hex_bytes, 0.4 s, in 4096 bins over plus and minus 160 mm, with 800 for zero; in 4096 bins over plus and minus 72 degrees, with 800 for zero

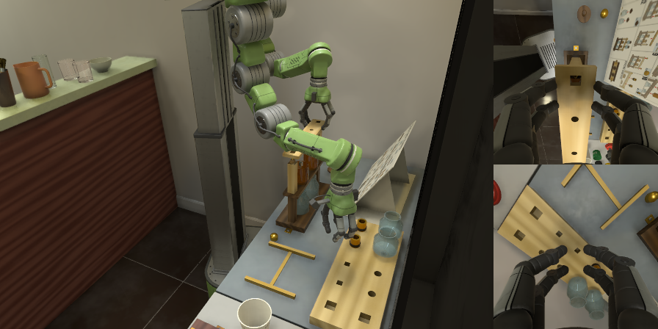R 220 726 812, 0 100 0, -30 0 95, 24, tips 19 -20 146, 18 20 147, -18 20 146, -18 -20 147. L 229 591 1273, -2 100 -3, 88 0 -48, 52, tips 18 33 146, 18 -35 146, -18 -35 147, -18 34 146. Base. Camera 878, -3 51 86, 100 6 0

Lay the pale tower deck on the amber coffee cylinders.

800800800800800800D0480080080080080080080080080080080080080E80485F80380A80EB4E800800800800800800800800800800800800800800800
